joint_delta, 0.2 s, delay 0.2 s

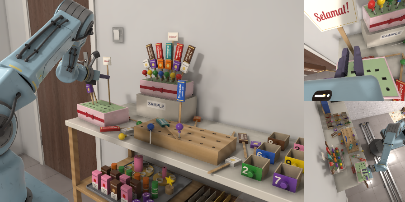R joints -17 54 37 88 75 -80 149, 698 345 204, 97 -9 -24, -9 -100 1, 13. Torso joints 505. Base. Camera -96 -557 391, 76 60 -25, 62 -78 1

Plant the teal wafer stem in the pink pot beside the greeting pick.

R492448522530647477471500 B500500500
